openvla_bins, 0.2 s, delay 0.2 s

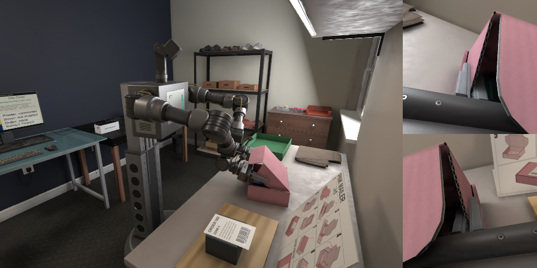R 298 217 950, 90 37 -25, -37 33 -87, 2. L 376 150 1154, 91 36 -20, -30 26 -92, 2. Base. Camera 1374, 0 -95 -31

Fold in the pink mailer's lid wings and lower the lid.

128 128 128 128 128 128 0 128 128 128 128 128 128 47 128 128 128
